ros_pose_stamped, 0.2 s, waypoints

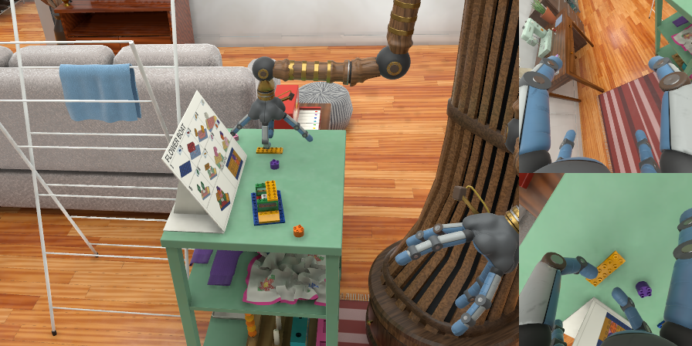R 466 -498 802, 0 0 -100, 57 82 0, 42, tips 0 -31 163, 146 0 158, 0 31 163, -146 0 158. L 589 492 1042, 71 -27 -65, -29 -95 8, 195, tips 0 110 179, 110 0 179, 0 -110 179, -110 0 179. Base. Camera 1195 1073 1869, -33 -75 -57, -90 44 -7
right_pose: {position: {x: 0.4664, y: -0.4980, z: 0.8021}, orientation: {x: 0.296, y: 0.955, z: 0.001, w: 0.002}}
right_gripper: {position: 0.0421}
right_thumb: {thumb_x: 0.0000, thumb_y: -0.0312, thumb_z: 0.1628}
right_index: {index_x: 0.1458, index_y: 0.0001, index_z: 0.1576}
right_middle: {middle_x: -0.0002, middle_y: 0.0306, middle_z: 0.1629}
right_ring: {ring_x: -0.1457, ring_y: -0.0002, ring_z: 0.1577}
left_pose: {position: {x: 0.5890, y: 0.4915, z: 1.0420}, orientation: {x: 0.901, y: -0.117, z: 0.406, w: 0.095}}
left_gripper: {position: 0.1954}
left_thumb: {thumb_x: 0.0000, thumb_y: 0.1097, thumb_z: 0.1788}
left_index: {index_x: 0.1098, index_y: 0.0000, index_z: 0.1788}
left_middle: {middle_x: 0.0000, middle_y: -0.1098, middle_z: 0.1788}
left_ring: {ring_x: -0.1098, ring_y: 0.0000, ring_z: 0.1788}
base: {forward: 0.0000, left: 0.0000, turn_left: 0.000}

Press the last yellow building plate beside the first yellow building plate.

right_pose: {position: {x: 0.4662, y: -0.4990, z: 0.7993}, orientation: {x: 0.297, y: 0.955, z: 0.000, w: 0.002}}
right_gripper: {position: 0.0423}
right_thumb: {thumb_x: 0.0000, thumb_y: -0.0314, thumb_z: 0.1629}
right_index: {index_x: 0.1464, index_y: 0.0001, index_z: 0.1571}
right_middle: {middle_x: -0.0002, middle_y: 0.0307, middle_z: 0.1629}
right_ring: {ring_x: -0.1460, ring_y: -0.0002, ring_z: 0.1574}
left_pose: {position: {x: 0.5896, y: 0.4913, z: 1.0417}, orientation: {x: 0.901, y: -0.117, z: 0.406, w: 0.095}}
base: {forward: 0.0001, left: 0.0002, turn_left: -0.001}
